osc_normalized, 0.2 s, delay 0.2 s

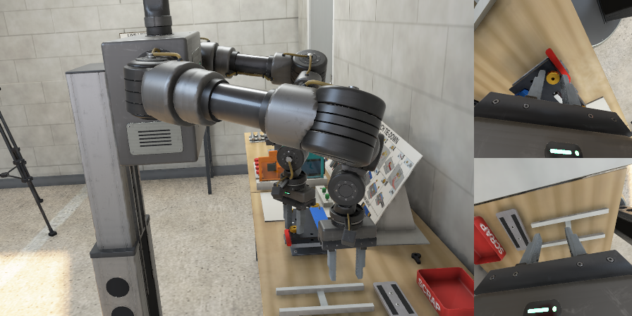R 440 -278 96, 0 0 -100, -100 -3 -1, 46. L 362 -28 81, 0 0 -100, -65 76 0, 31. Base. Camera 232 -1069 637, -1 95 -32, 100 -1 -6

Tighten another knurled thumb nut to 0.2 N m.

[0.000, 0.000, 0.000, 0.000, 0.000, 0.000, 0.16, 0.000, -0.002, 0.003, -0.001, 0.000, 0.627, 0.43, 0.000, 0.000, 0.000]
